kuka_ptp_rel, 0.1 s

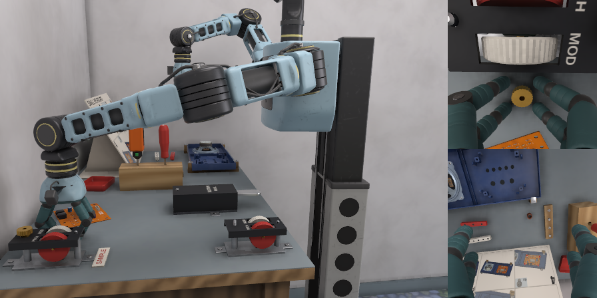R joints -12 133 23 122 -51 74 130, 381 -256 255, 0 0 -100, 0 100 0, 112, tips 19 -66 131, 19 66 131, -19 66 131, -19 -66 131. L joints 79 42 -95 59 -91 75 25, 579 339 15, 0 0 -100, 99 12 0, 26, tips 19 20 131, 19 -22 131, -19 -21 131, -19 21 131. Torso joints 722. Base. Camera 273 1055 353, -3 -98 -20, -100 3 1

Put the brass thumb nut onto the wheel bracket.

L: GRIP(17.4)
L: SET_thumb({thumb_x 0.0, thumb_y -1.2, thumb_z 0.0})
L: SET_index({index_x 0.0, index_y 1.0, index_z 0.0})
L: SET_ring({ring_x 0.0, ring_y -1.2, ring_z 0.0})
